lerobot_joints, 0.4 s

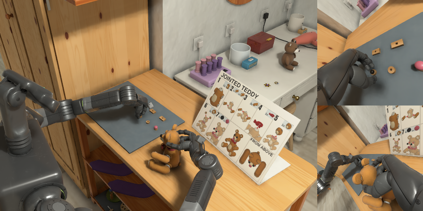R joints 67 28 -56 72 128 -54 10, 543 22 148, -52 81 -27, 84 54 0, 34, tips 15 19 123, 14 91 124, 6 45 63, -10 43 56, -22 41 51. L joints 56 41 -42 94 20 -97 57, 574 361 28, -4 14 -99, -83 -55 -5, 22, tips 15 -28 124, 23 -65 125, 6 -66 125, -10 -40 66, -22 -39 60. Torso joints 213. Base. Camera 27 -764 1028, 40 69 -61, 86 -51 -1
{"right_j1.pos": 66.8, "right_j2.pos": 27.8, "right_j3.pos": -56.0, "right_j4.pos": 72.1, "right_j5.pos": 127.6, "right_j6.pos": -54.1, "right_j7.pos": 10.3, "right_grip.pos": 35, "right_thumb_x.pos": 14.8, "right_thumb_y.pos": 19.0, "right_thumb_z.pos": 123.4, "right_index_x.pos": 14.3, "right_index_y.pos": 90.7, "right_index_z.pos": 123.6, "right_middle_x.pos": 6.3, "right_middle_y.pos": 45.1, "right_middle_z.pos": 62.6, "right_ring_x.pos": -10.3, "right_ring_y.pos": 42.9, "right_ring_z.pos": 55.8, "right_little_x.pos": -21.7, "right_little_y.pos": 41.4, "right_little_z.pos": 50.9, "left_j1.pos": 56.3, "left_j2.pos": 41.4, "left_j3.pos": -42.2, "left_j4.pos": 93.9, "left_j5.pos": 20.4, "left_j6.pos": -96.8, "left_j7.pos": 57.0, "left_grip.pos": 23, "left_thumb_x.pos": 15.0, "left_thumb_y.pos": -28.2, "left_thumb_z.pos": 124.4, "left_index_x.pos": 23.4, "left_index_y.pos": -65.3, "left_index_z.pos": 125.2, "left_middle_x.pos": 6.4, "left_middle_y.pos": -65.6, "left_middle_z.pos": 125.2, "left_ring_x.pos": -9.8, "left_ring_y.pos": -40.0, "left_ring_z.pos": 65.9, "left_little_x.pos": -21.6, "left_little_y.pos": -38.7, "left_little_z.pos": 59.7, "t1.pos": 212.8, "forward.pos": 0.0, "left.pos": 0.0, "turn_left.pos": 0.0}

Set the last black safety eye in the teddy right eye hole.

{"right_j1.pos": 66.8, "right_j2.pos": 27.8, "right_j3.pos": -56.0, "right_j4.pos": 72.1, "right_j5.pos": 127.5, "right_j6.pos": -54.1, "right_j7.pos": 10.4, "right_grip.pos": 20, "right_thumb_x.pos": 18.3, "right_thumb_y.pos": 57.1, "right_thumb_z.pos": 109.3, "right_index_x.pos": 21.2, "right_index_y.pos": 33.5, "right_index_z.pos": 108.6, "right_middle_x.pos": 6.3, "right_middle_y.pos": 44.3, "right_middle_z.pos": 63.2, "right_ring_x.pos": -10.5, "right_ring_y.pos": 43.2, "right_ring_z.pos": 55.6, "right_little_x.pos": -21.3, "right_little_y.pos": 41.4, "right_little_z.pos": 50.9, "left_j1.pos": 56.2, "left_j2.pos": 41.4, "left_j3.pos": -42.2, "left_j4.pos": 93.9, "left_j5.pos": 20.4, "left_j6.pos": -96.8, "left_j7.pos": 57.0, "left_grip.pos": 11, "left_thumb_x.pos": 15.1, "left_thumb_y.pos": -35.2, "left_thumb_z.pos": 124.4, "left_index_x.pos": 23.4, "left_index_y.pos": -59.1, "left_index_z.pos": 125.3, "left_middle_x.pos": 6.5, "left_middle_y.pos": -58.5, "left_middle_z.pos": 125.3, "left_ring_x.pos": -9.9, "left_ring_y.pos": -40.0, "left_ring_z.pos": 65.4, "left_little_x.pos": -21.1, "left_little_y.pos": -39.4, "left_little_z.pos": 59.0, "t1.pos": 212.7, "forward.pos": 0.0, "left.pos": 0.0, "turn_left.pos": 0.0}
